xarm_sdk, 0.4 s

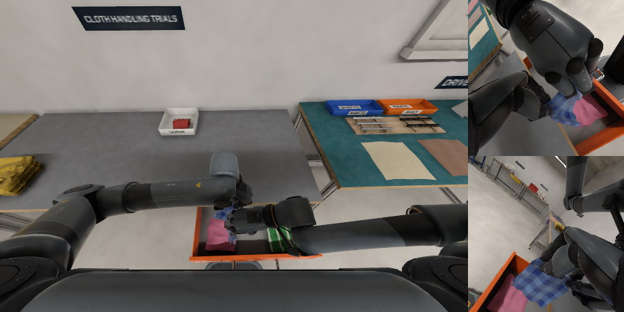R 246 0 954, 0 37 -93, 0 93 37, 0, tips 16 35 124, 24 49 124, 6 51 125, -13 48 121. L 338 2 948, 1 38 -93, 0 93 38, 0, tips 17 -36 125, 24 -52 125, 6 -52 126, -13 -48 121. Base. Head 0 52. Camera 124 0 1511, 62 0 -79, 0 -100 0
right.set_servo_cartesian([245.7, -0.1, 953.8, 158.4, 0.1, -180.0])
right.set_gripper_position(0)
right.move_thumb(15.5, 35.4, 124.1)
right.move_index(23.6, 49.1, 124.5)
right.move_middle(5.6, 51.1, 125.1)
right.move_ring(-12.7, 48.1, 121.1)
left.set_servo_cartesian([338.2, 2.3, 947.8, 157.7, 0.7, 179.8])
left.set_gripper_position(0)
left.move_thumb(16.7, -36.2, 124.6)
left.move_index(23.9, -52.3, 125.5)
left.move_middle(5.6, -52.2, 126.2)
left.move_ring(-12.6, -47.7, 121.1)
base.move(0.0, 0.0, 0.0)
head.move(-0.1, 52.0)

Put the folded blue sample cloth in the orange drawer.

right.set_servo_cartesian([245.9, 0.1, 907.4, 158.4, 0.1, -180.0])
right.move_thumb(18.0, 54.0, 117.3)
right.move_index(22.8, 38.2, 120.2)
right.move_middle(5.6, 45.4, 122.3)
right.move_ring(-12.6, 47.7, 121.4)
left.set_servo_cartesian([339.1, 2.9, 901.9, 157.8, 0.6, 179.8])
left.move_thumb(18.5, -56.7, 117.5)
left.move_index(23.0, -39.9, 120.7)
left.move_middle(5.6, -44.5, 122.6)
left.move_ring(-13.1, -48.4, 121.1)
head.move(0.0, 52.0)
